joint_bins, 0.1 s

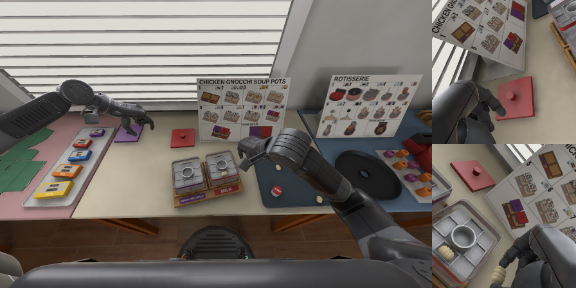R joints 34 35 -39 138 35 -98 37, 362 -108 132, 0 0 -100, 91 42 0, 11, tips 15 29 124, 16 66 125, 7 44 67, -10 41 60, -22 40 54. L joints 79 65 -77 94 106 -60 -38, 489 290 162, 1 0 -100, -50 87 -1, 33, tips 15 -13 124, 15 -80 125, 6 -43 74, -10 -41 66, -21 -39 60. Torso joints 303. Base. Head -1 50. Camera 85 0 587, 62 -1 -79, -1 -100 0

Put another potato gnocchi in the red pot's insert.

131 118 120 122 116 123 136 0 128 128 128 128 128 128 128 128 128 128 128 128 128 128 128 128 128 128 128 128 128 128 89 128 128 128 128 128 128 128 128 128 128 128 128 128 128 128 128 128 128 128 128 128
